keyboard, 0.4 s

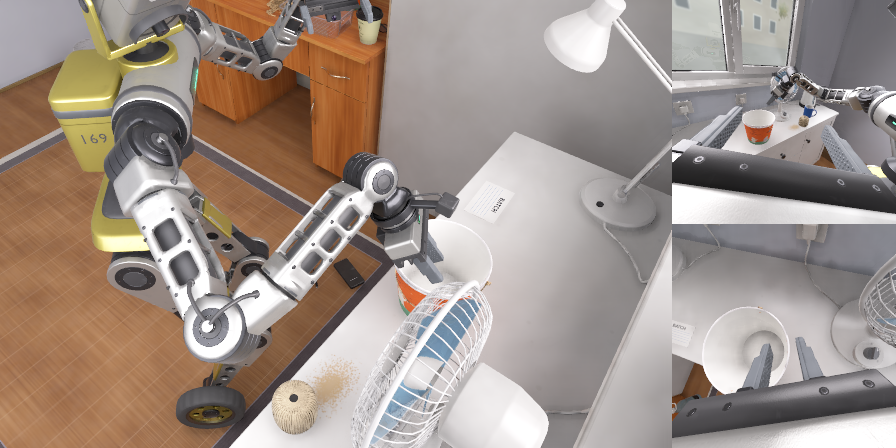R 163 644 497, 54 83 -11, -16 -2 -99, 33. L 9 465 972, 19 7 -98, -98 11 -18, 110. Camera 858, 0 74 67, 100 0 0

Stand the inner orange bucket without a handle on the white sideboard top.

R> d12 f22 w2 i1 e2 j4
